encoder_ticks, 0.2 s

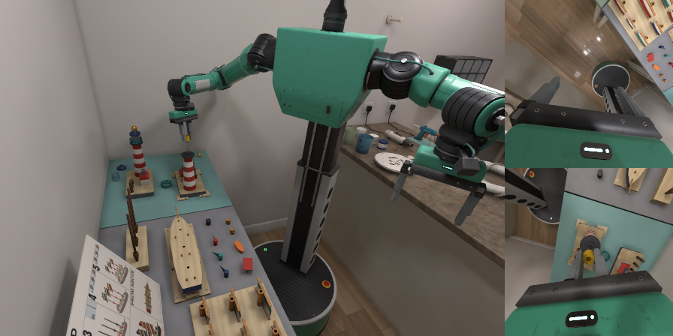R joints -43 54 35 130 71 -92 -66, 295 -466 289, 2 17 -98, 99 -15 0, 21. L joints 45 78 -37 122 87 -102 40, 443 420 451, 0 0 -100, 0 -100 0, 110. Torso joints 903. Base. Camera 1039 357 782, -73 -47 -50, -57 82 7
1556,2662,2445,3523,2854,1004,1297,21,2560,2931,1626,3436,3039,889,2503,110,903,0,0,2048

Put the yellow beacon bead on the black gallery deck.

1556,2658,2431,3517,2842,1017,1293,14,2560,2931,1626,3437,3040,890,2503,110,903,0,0,2048
